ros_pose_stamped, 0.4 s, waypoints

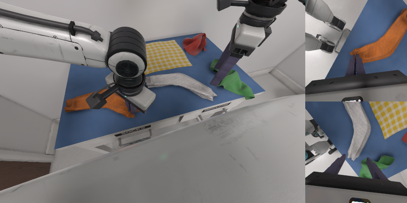R 336 -344 862, 0 0 -100, 71 -71 0, 84. L 337 -7 777, 14 10 -98, 79 59 18, 4. Base. Head -19 58. Camera 135 -22 1138, 50 -17 -85, -32 -95 0
right_pose: {position: {x: 0.3362, y: -0.3444, z: 0.8622}, orientation: {x: -0.923, y: -0.384, z: -0.001, w: 0.002}}
right_gripper: {position: 0.0841}
left_pose: {position: {x: 0.3369, y: -0.0074, z: 0.7768}, orientation: {x: 0.447, y: 0.890, z: 0.079, w: 0.042}}
left_gripper: {position: 0.0038}
base: {forward: 0.0000, left: 0.0000, turn_left: 0.000}
head: {pan: -0.327, tilt: 1.014}

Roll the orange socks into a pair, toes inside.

right_pose: {position: {x: 0.3366, y: -0.3440, z: 0.8622}, orientation: {x: -0.921, y: -0.390, z: -0.001, w: 0.002}}
left_pose: {position: {x: 0.3252, y: -0.0162, z: 0.7749}, orientation: {x: 0.447, y: 0.890, z: 0.078, w: 0.041}}
left_gripper: {position: 0.0438}
base: {forward: -0.0005, left: 0.0000, turn_left: 0.000}
